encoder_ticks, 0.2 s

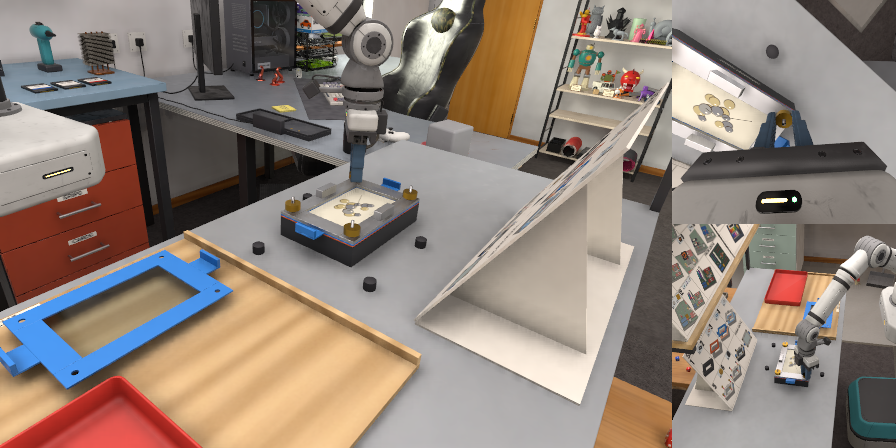R joints -45 53 78 0 50 -168, 522 455 60, 0 0 -100, -54 84 0, 22. Torso joints 569. Base. Camera 881 -238 369, -44 77 -47, 85 52 6
1541,2645,2931,2047,2615,133,22,569,0,0,2048

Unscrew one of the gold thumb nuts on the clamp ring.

1541,2646,2931,2047,2615,133,37,569,0,0,2048
